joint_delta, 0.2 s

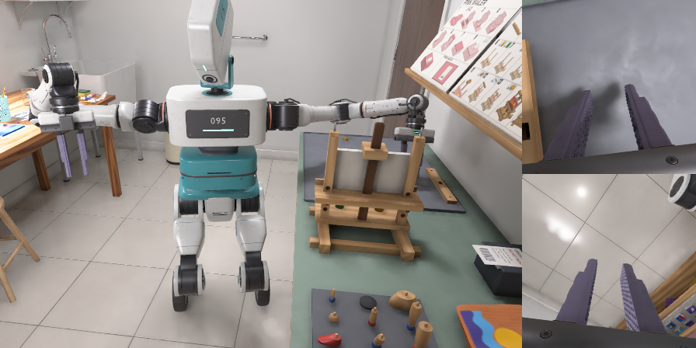R joints 149 88 -111 121 -70 113 -157, 313 -393 927, 13 3 -99, -26 97 0, 30. L joints 105 127 -82 84 -83 98 -56, 154 693 808, 34 -10 -94, -24 -97 1, 41. Torso joints 177. Base. Camera 1283 -8 1379, -89 12 -44, 12 99 3

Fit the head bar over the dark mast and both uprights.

R500500500500500500500500 L487397506317476497417500 B500500500
